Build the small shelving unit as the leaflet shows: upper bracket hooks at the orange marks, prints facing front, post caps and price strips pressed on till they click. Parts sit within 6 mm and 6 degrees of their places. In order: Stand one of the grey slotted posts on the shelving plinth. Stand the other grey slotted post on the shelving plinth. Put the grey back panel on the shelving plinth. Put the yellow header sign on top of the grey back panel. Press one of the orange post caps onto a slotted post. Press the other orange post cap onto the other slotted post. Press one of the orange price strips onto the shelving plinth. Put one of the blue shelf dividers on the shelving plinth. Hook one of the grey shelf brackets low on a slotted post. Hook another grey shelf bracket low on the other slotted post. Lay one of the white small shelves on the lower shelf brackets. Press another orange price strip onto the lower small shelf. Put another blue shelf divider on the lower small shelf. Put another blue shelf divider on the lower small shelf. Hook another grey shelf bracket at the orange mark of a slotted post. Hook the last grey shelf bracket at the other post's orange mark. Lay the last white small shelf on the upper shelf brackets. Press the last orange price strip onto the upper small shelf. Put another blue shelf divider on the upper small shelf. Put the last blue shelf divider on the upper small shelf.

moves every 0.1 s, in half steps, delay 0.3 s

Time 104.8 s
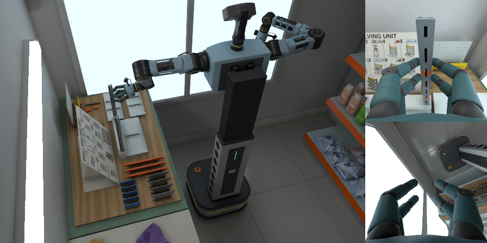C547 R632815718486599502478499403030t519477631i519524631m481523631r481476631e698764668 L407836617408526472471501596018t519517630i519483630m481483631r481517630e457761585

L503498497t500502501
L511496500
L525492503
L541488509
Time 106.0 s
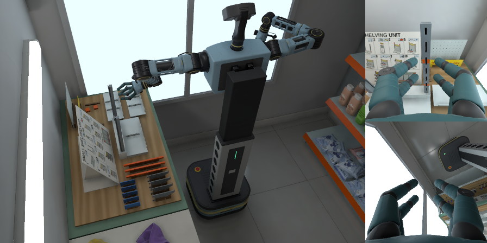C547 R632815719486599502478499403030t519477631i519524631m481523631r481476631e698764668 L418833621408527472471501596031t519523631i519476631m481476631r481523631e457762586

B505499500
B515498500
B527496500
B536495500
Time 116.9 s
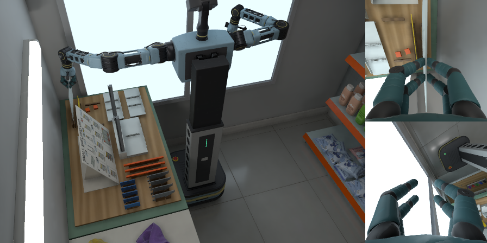C547 R587817743487599503477499403030t519477631i519524631m481523631r481476631e654766693 L339830639485599496404484478000t519505630i519493631m481494631r481506631e414766607

L582398550500520496500
L582398550500520496500
L582400550500520496500
L582400550500518496500
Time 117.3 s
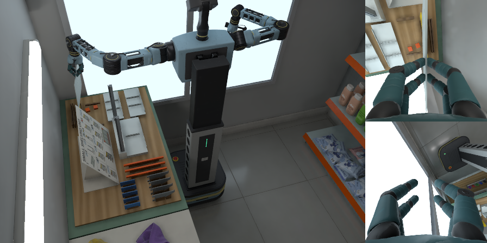C547 R588817743487599503477499403030t519477631i519524631m481523631r481476631e654766693 L351814647486599498402485488000t519505630i519493631m481494631r481506631e418763600

L582400550500518494500
L582400550500520494500e487490525
L583400552500520494500e489476526
L584400551500520496500e489470531
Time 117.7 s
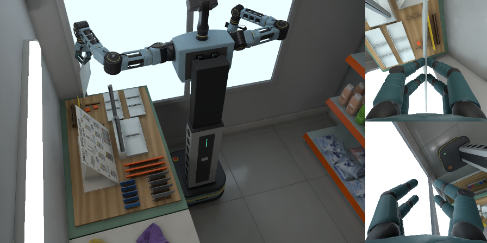C547 R588817743487599503477499403030t519477631i519524631m481523631r481476631e654766693 L364797656487599499401487499000t519505630i519493631m481494631r481506631e419761599

L584400551500520496500e489466535
L584402550502520495500e492454538
L581404549501518493500e501438534
L576412546501518493500e512422530
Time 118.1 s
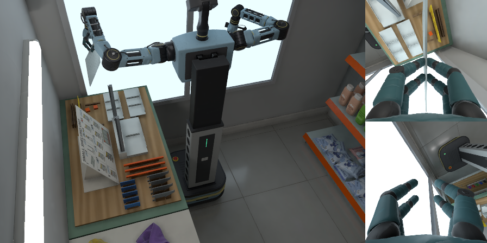C547 R588817743487599503477499403030t519477631i519524631m481523631r481476631e654766693 L377781664489599500401489510000t519505630i519493631m481494631r481506631e417758602

L564426540500516496500e519420525
L551442533501514497500e523428519
L534462520e517452510
L520480511e511474506
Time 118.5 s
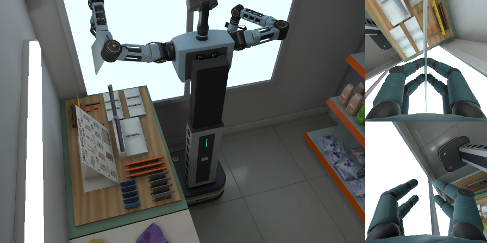C547 R588817743487599503477499403030t519477631i519524631m481523631r481476631e654766693 L389766672491600501402491519000t519505630i519493631m481493631r481506631e417749608

hold
hold
hold
L501498497
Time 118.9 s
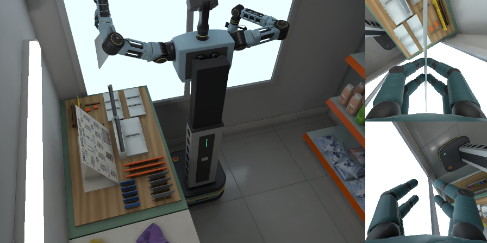C547 R588817743486599503477499403030t519477631i519524631m481523631r481476631e654766693 L395760676491600501403491524000t519505630i519493631m481493631r481506631e420740610

hold
hold
L500498496
hold
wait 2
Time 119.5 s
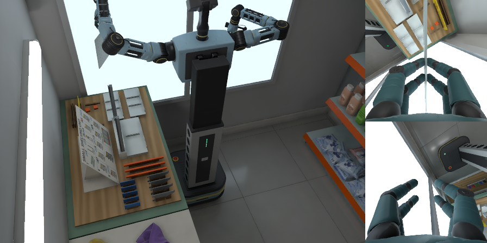C547 R588817743486599503477499403030t519477631i519524631m481523631r481476631e654766693 L395760676492600502403492524000t519505630i519493631m481493631r481506631e420739610

L503498497
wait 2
B497497504
B490488516
B482476533
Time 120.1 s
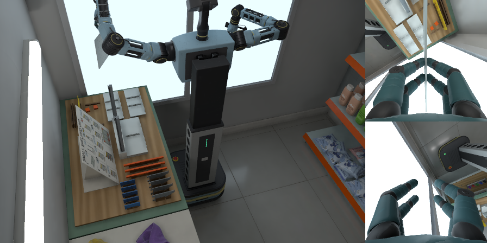C547 R588817743486599503477499403030t519477631i519524631m481523631r481476631e654766693 L394760676492600502403492524000t519505630i519493631m481493631r481506631e420740610

Lt500475483i500538468 B474465546
B469459554
B468458555
B471462551
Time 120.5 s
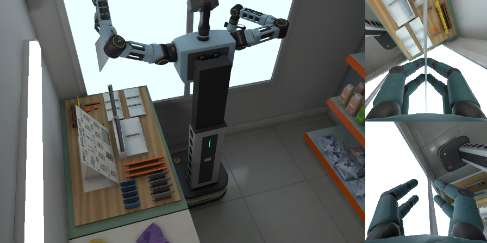C547 R586817744487599502482499402030t519477631i519524631m481523631r481476631e657765696 L397761667493600501402493519000t519505630i519493631m481493631r481506631e428740601

B477470541
B486481526
B495494512
B502505514
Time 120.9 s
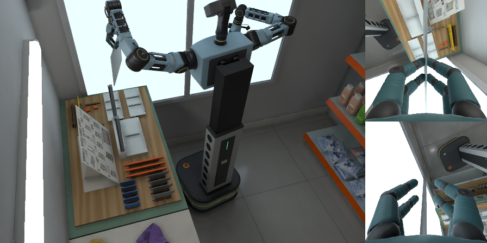C547 R593817742486599500498500400030t519477631i519524631m481523631r481476631e667766707 L419759635491600500400491503000t519505630i519493630m481493631r481506631e456740577

B506512529
B507518546
B508522556
B508523559
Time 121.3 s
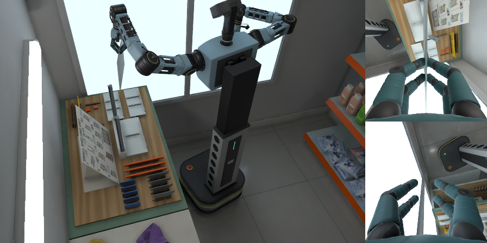C547 R590817743486599499505499400030t519477631i519524631m481523631r481476631e666766713 L423760626491600499400491496000t519505630i519493630m481493631r481506631e464740569

B507521554
B505516542
B503509525
L513494505500500500500
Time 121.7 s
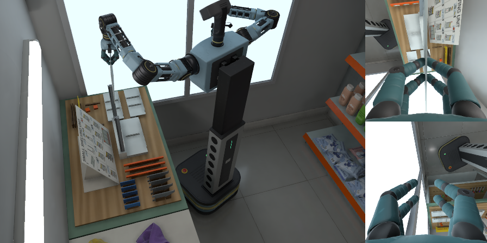C547 R561817742487599497521499402030t519477631i519524631m481523631r481476631e642766725 L414760600492600498402492481000t519505630i519493630m481493631r481506631e466740551

L514492507
hold
hold
hold
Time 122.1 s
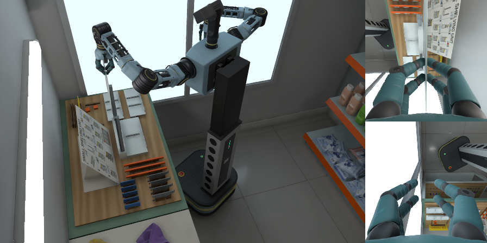C547 R546817739487599496529500404030t519477631i519524631m481523631r481476631e629765729 L412761584493600498404492472000t519505630i519493630m481493631r481506631e468740541

hold
L500500496
hold
hold
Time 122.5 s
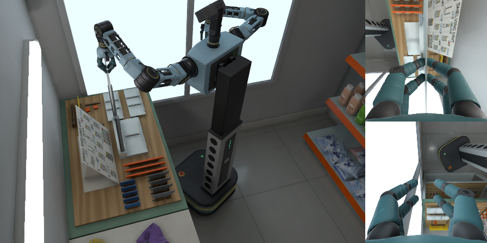C547 R547817740487599495529499404030t519477631i519524631m481523631r481476631e629766729 L413760586493600498404492473000t519505630i519493630m481493631r481506631e468740541

hold
hold
hold
hold
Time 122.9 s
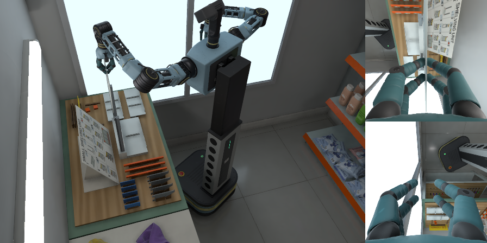C547 R547817740487599496529499404030t519477631i519524631m481523631r481476631e629766729 L412760585493600498404492473000t519505630i519493630m481493631r481506631e468740541

R486496482497496503500t500495500i500504500m500505500r500496500 L503512497e507498497
R467492462495494509500t500483500i500516500m500516500r500484500 L503524497e514496492
R443488437490490513500t500472500i500527500m500528500r500472500 L504522498e514496492
R425484419485486517500t500465500i500536500m500536500r500464500 L504514498e509496496
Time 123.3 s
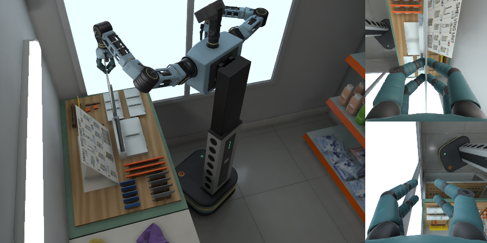C547 R547817740487599495529499404030t519477631i519524631m481523631r481476631e629766729 L412760585493600498404492473000t519505630i519493630m481493631r481506631e468740541

R412482409484484520500t499473500i500529500m500530500r500470500
R405480403483482522500t499483499i500520499
R404480399483482522500m500509499r500491499
R405482397483482522500t500498499
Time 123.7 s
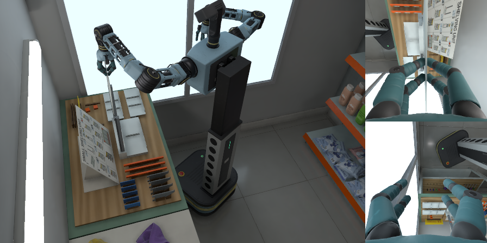C547 R539815731482598490533497406079t519451632i519546632m481547632r481453632e624774733 L413764585492600498404492473000t519505630i519493630m481493631r481506631e469739540

R405480397483482522500
R405480397481482523500
R404480399481482523500
R404480399481482523500
